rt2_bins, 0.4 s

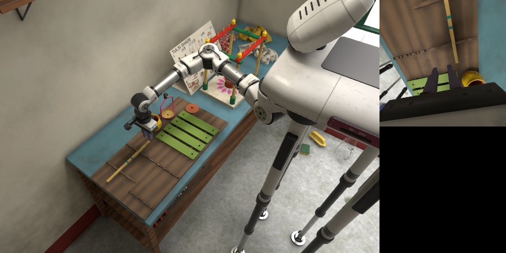R 705 233 151, -1 0 -100, 100 -2 -1, 23. Base. Camera 53 775 1189, 38 -52 -76, -81 -59 -1

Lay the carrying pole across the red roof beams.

0 154 202 92 128 128 129 202 128 128 128
